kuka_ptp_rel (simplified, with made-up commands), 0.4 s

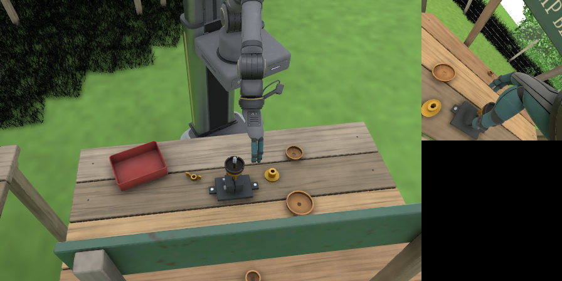R joints 15 25 -14 90 9 28 -4, 551 -228 985, 0 0 -100, 88 -47 0, 69, tips 13 -1 105, 20 80 105, 5 80 105. Torso joints 526. Camera 1015 -580 1740, -56 27 -78, 46 89 -3

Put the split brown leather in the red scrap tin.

PTP_REL {A1 5.39, A2 5.11, A3 2.05, A4 -1.60, A5 3.35, A6 -3.22, A7 -4.51}
GRIP(68.5)
